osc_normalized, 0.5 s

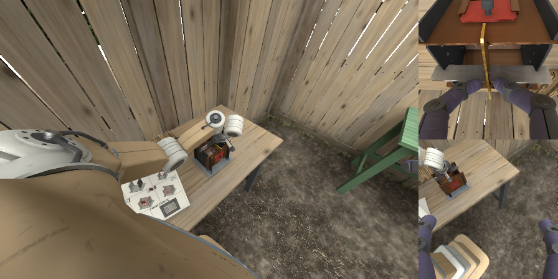R 363 -170 554, 49 47 -73, 62 -78 -8, 126, tips 0 -74 146, 0 74 147. L 503 324 175, 21 51 -84, -96 25 -9, 13, tips 0 15 146, 0 -15 146. Base. Head 36 46. Camera 81 47 712, 56 41 -72, 59 -81 0

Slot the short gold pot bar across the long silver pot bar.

[-0.002, -0.001, 0.000, 0.000, 0.000, 0.000, -1.00, 0.000, 0.000, 0.000, 0.000, 0.000, 0.000, 0.188, 0.016, 0.385, 0.000, 0.000, 0.000, 0.28, 0.000, 0.039, 0.000, 0.000, -0.027, -0.001, 0.000, 0.000, 0.000, 0.000, 0.000]
